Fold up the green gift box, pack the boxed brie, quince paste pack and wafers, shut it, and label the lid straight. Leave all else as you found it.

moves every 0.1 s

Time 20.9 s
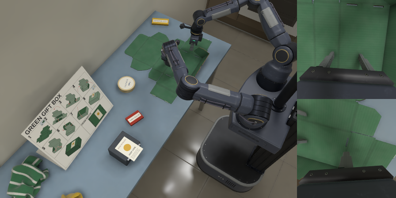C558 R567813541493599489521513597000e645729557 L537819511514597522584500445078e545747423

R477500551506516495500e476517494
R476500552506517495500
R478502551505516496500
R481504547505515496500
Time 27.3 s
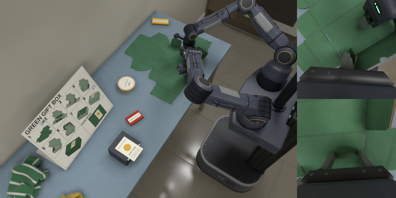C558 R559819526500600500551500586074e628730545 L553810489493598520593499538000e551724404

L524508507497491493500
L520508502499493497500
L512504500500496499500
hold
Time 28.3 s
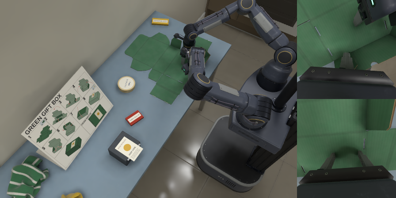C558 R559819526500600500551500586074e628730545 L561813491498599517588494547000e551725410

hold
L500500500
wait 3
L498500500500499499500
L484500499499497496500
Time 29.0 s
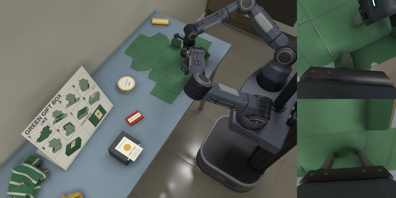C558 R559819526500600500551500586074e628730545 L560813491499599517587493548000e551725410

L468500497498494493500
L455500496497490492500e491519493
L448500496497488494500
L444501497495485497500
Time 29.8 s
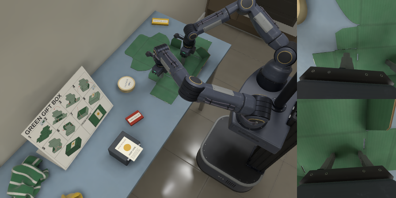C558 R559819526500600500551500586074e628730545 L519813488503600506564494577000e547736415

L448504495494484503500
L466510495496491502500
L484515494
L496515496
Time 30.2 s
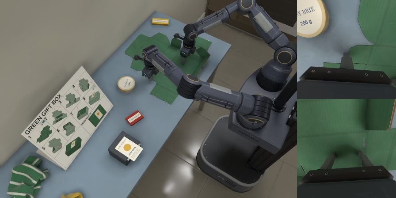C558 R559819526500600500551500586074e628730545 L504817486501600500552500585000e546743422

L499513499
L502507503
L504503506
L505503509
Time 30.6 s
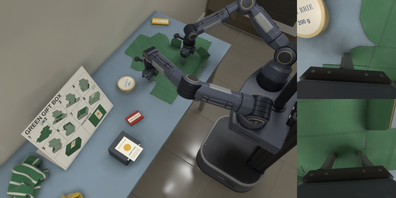C558 R559819526500600500551500586074e628730545 L504820485500600499552501586000e546744422

L506503511501500500500
L506502509
L506500509502501499500
L506497509508501495500
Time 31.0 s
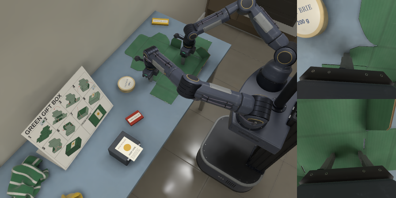C558 R559819526500600500552500586074e628730545 L504820486500600500551500586000e546744423

L506492509514501492500
L507487508517500490500e495507474
L508484509518500490500
L510483512516501491500
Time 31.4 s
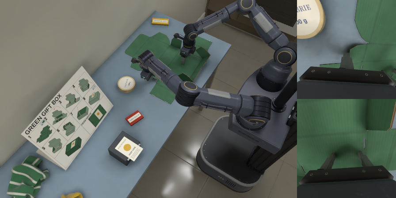C558 R559819526500600500552500586074e628730545 L504815488512597521550476583000e544746414

L512482516511501493500
R501512500500500500500 L515484521504501497500
L517487524497501501500
L518492525490501505500
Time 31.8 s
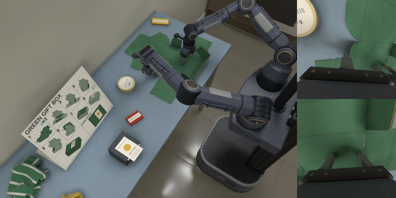C558 R559819526500600500552500585073e628730545 L507807493512597523549474583000e545743415

L518497525486501507500
L517503523485501508500
L512500519485500509500
L513499520490500506500
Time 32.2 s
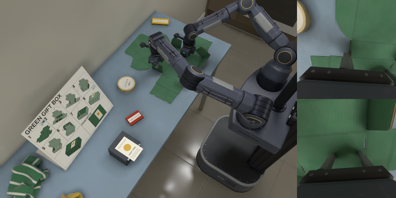C558 R559819526500600500552500585073e628730545 L513807502501600502552498586000e550739431

L515504523496500503500e508506525
L514511522
L513517521
L510521516
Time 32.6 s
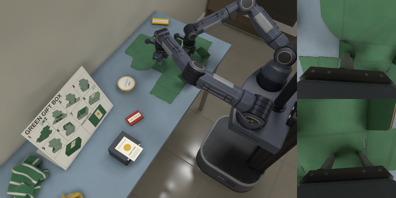C558 R559819526500600500552500585073e628731545 L519812511500600500552500586000e552742440

L508522511
L504514506
L502505502
hold
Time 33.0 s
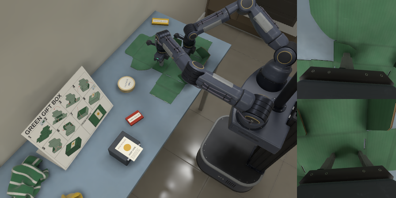C558 R559819526500600500552500585073e628730545 L520817513500600500552500586000e553745443

hold
hold
L500493498500508500522
L499486496500516500534
L499482495500519500500
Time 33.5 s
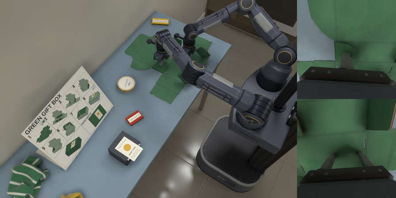C558 R559819526500600500552500585073e628730545 L520815513500600500558500582000e553744442

L500481496500519500540
L500481496500520500528
L499482495500519500528
L499485494500519500500e498496493
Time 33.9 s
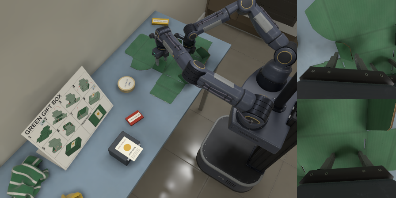C558 R559819526500600500552500585073e628730545 L520807511500600500581500559059e553740440

L499486494500519500515e497498495
L498488493500519500500
L498490493500519500514
L498492493500519500500
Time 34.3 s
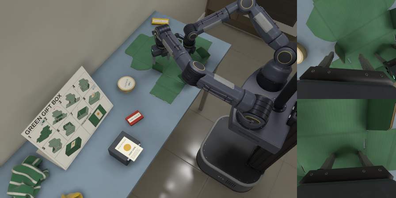C558 R558819526500600500552500585073e628730545 L519802508500600500594500535087e552738437

L498491493500519500510
L498491493500519500500
L498492493500519500506
L498495493500519500500
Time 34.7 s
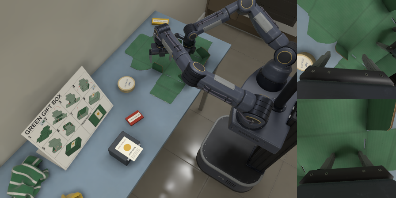C558 R558819526500600500552500585073e628730545 L518798506500600500599500511103e552737434

L498498494500519500505
L499500495500519500500
L499502496500519500500e497505496
L498504496500519501500
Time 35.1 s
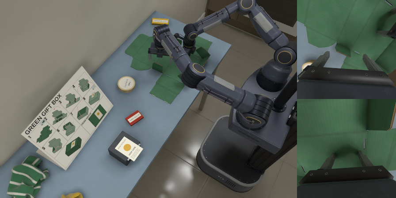C558 R558819526500600500552500585073e628730545 L517798503500600501598500480108e551737432

L498507496500519501500
L500510497500516500500
L500516498500514500500
L500523499500513500500
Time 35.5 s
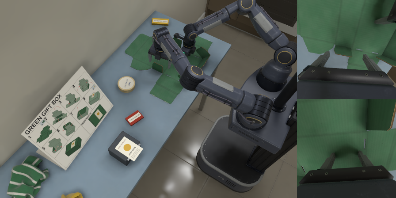C558 R558819526500600500552500585073e628730545 L517802502500600501590500456108e549739431

L502525499500511500500
L505516498500507500500
L508503496499502499500
L509491495497500496500
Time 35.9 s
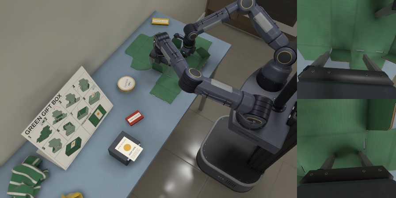C558 R558819526500600500552500585073e628730545 L518809501500600500585500447109e548742429

L509485494495500493500
L511483493495500492500
L513484492496500493500e501499502
L515486491497500495500
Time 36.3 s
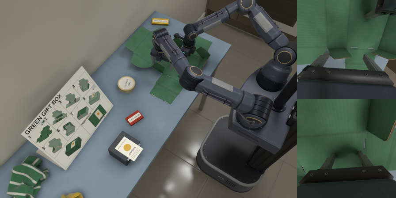C558 R558819526500600500552500586073e628730545 L521802499509599495584490447110e549740431

L517489490497500496500
L519491489
L521493488499500498500
L521497487
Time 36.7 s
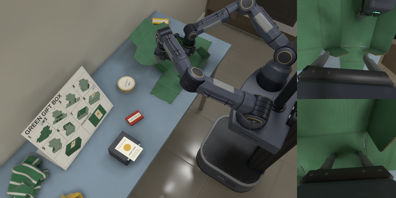C558 R558819526500600500552500586073e628730545 L528798495510599494584488447110e549735426

L521500487500500499500
L521502487
L521504487498500497500e498499487
L520505487496500495500e497503493
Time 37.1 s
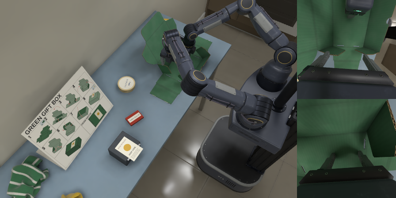C558 R558819526500600500552500586073e628731545 L534797491509599495584490447109e549732418

L518506488495499493500
L512506492
hold
hold
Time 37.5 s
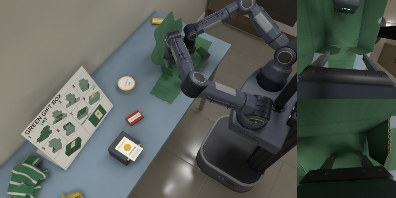C558 R558819526500600500552500586073e628730545 L540797488513599492584484448108e549731417

hold
L500507499502500504472
L500509500506499509460
L499510501505499508460
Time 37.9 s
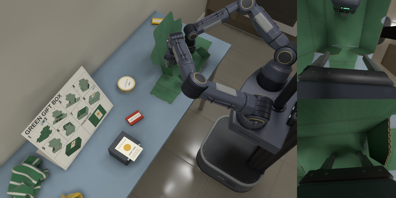C558 R558819526500600500552500586073e628730545 L540798488506600497585493448108e549729414

L497509503502499503460
L498510506501500502460
L501509508502500504460
L502509508503500506473
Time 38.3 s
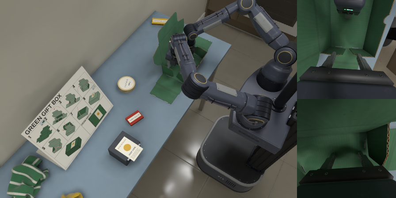C558 R558819526500600500552500586073e628730545 L538800490499600501585501448068e550729414

R501510500 L502510507504500506471
R502501499 L502512504503500504500
R504489499500500500495 L502511501502500503500
R505477498 L501510499501500502500
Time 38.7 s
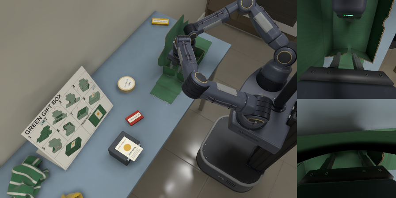C558 R559818526500600500552500586074e629729545 L539802493492600505585510448037e550728413

R504467498500500500469e509485499 L501512498501500502500
R504459499e511483498 L501512498
R505453502500500500460e513480497
R510458510500500500461e517481501
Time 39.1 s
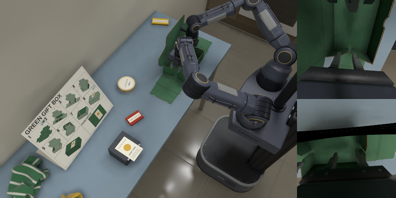C558 R561801526500600500552500586048e634721544 L539802493489599507584513448036e550727412

R515469521500500500465e521485506
R523483536e527490513
R528495543500500500480e530495516
R530503548e530498517
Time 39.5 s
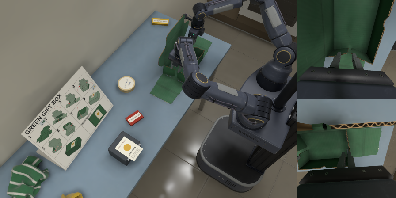C558 R569793539500600500552500586000e645716549 L539802493489599507584513448036e550727412

R529507548e528501516
R528515547e524506516
R526523544e519510515 L500511497
R523531541e514514515
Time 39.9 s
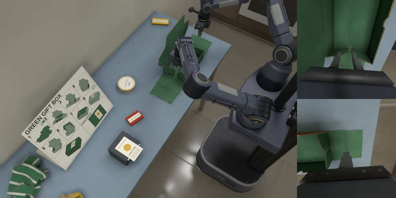C558 R581799559500600500552500586000e656718555 L539803493489599507584513448036e550727412

R521535538e511517515
R519536536e509519515
R517532531e507519513
R511525521
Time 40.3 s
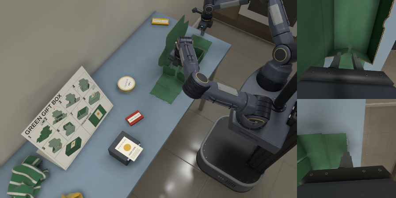C558 R589814574500600500552500586000e660725561 L539802493489599507584513448036e550727412

R506518510
R501513503
R501511500
R500506499
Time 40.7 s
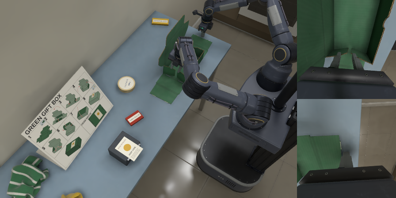C558 R590820577500600500552500586000e660729563 L539802493489599507584513448036e550727412

hold
hold
R500501497500501500500
R499500495
R498500492
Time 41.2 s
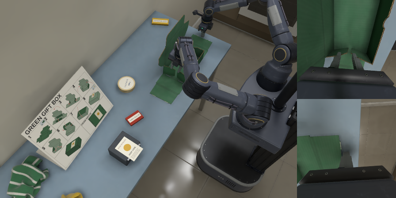C558 R590820577500600500552500585000e660729563 L539803493489599507584513448036e550727412

R496500490
R496499492
R498499495499500500500
R498496495494500504500
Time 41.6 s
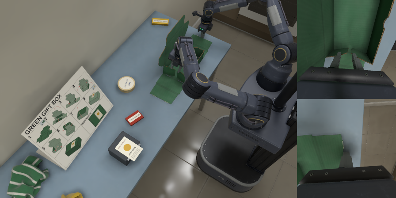C558 R590820575500600500553500585000e659728562 L539803493489599507584513448036e550727412

R498493495488500507500
R497489496485500509500
R497488495484500510500
R496486494485500510500
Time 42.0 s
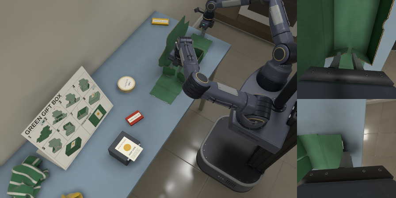C558 R589816575489598482552521583000e666732566 L539803493489599507584513448036e550727412

R496485493485500510500e516515509
R495484492486500509500e514516508
R495483491486500509500
R493481487489499507500
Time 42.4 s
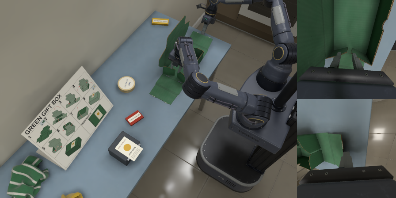C558 R588810573477590463548544576000e673737569 L539803493489599507584513448036e550727412

R490481484491499505500
R487485479494500503500
R486491476497500502500
R485496475
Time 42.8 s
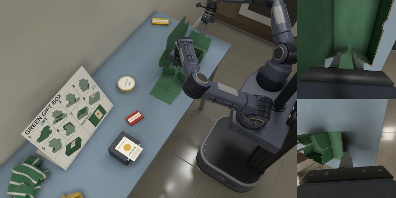C558 R584804566473585455545552572000e672736568 L539803493489599507584513448036e550727412

R486503476
R490506482
hold
hold
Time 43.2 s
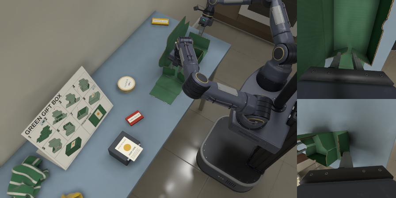C558 R580805560473585455545553572000e670736568 L539803493489599507584513448036e550727412

hold
hold
R497497493499500501540
R494495489498500501540
